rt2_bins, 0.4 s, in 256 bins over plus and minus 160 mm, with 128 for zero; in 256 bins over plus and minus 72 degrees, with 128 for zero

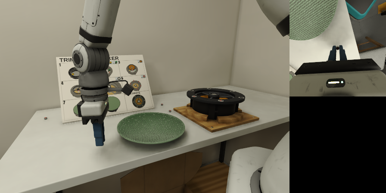R 491 -26 42, 0 0 -100, -59 81 0, 10. Camera 174 239 276, 51 -82 -27, -85 -52 -2

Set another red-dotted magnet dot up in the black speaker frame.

0 106 54 156 128 129 127 255
